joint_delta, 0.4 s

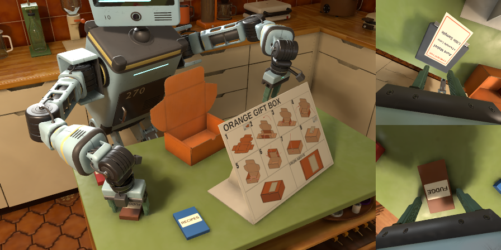R joints 119 50 -95 68 104 -91 -113, 575 -389 14, -14 17 -98, 76 65 0, 86. L joints 142 41 -110 80 -65 99 38, 541 291 136, -21 -1 -98, 3 -100 0, 45. Torso joints 385. Base. Camera 1282 -754 762, -66 55 -51, 65 76 -2

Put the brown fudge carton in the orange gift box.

R495502500501501509498468 L499498500496500501498500 B500500500
